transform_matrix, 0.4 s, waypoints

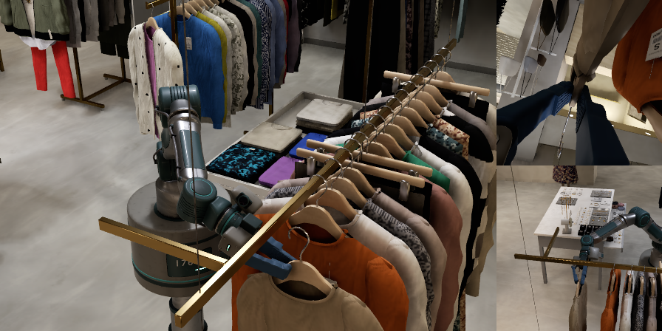R 845 113 1440, 65 66 -37, -71 70 0, 12. Camera 1927 -250 2298, -85 22 -48, 25 97 -1
matrix: -0.261 -0.712 0.652 0.845 -0.264 0.703 0.661 0.113 -0.929 0.001 -0.371 1.440; gripper: 0.012

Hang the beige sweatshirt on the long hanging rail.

matrix: -0.242 -0.711 0.660 0.832 -0.251 0.703 0.665 0.123 -0.937 -0.005 -0.349 1.494; gripper: 0.000
